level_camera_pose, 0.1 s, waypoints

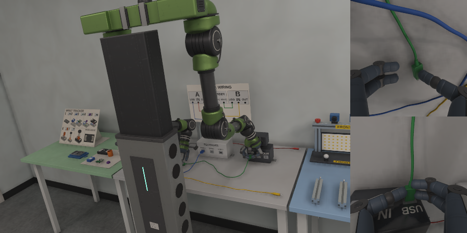R 320 792 1553, -12 97 23, -92 -20 33, 8, tips 0 -11 126, 12 12 129, -12 16 132. L -68 811 1656, -17 98 11, -31 6 -95, 31, tips 0 25 129, 12 -24 131, -12 -24 130. Base. Camera 1576, -4 29 95, 99 15 0
R580698638488597523408480533008t500500500i500500500m500500500 L483703664483598511469506405031t500500500i500500500m500500500 B500500500

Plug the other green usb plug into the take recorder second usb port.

R580698638487596524408479533000t500518487i500485492m500479488 L483703665483598511469506405032
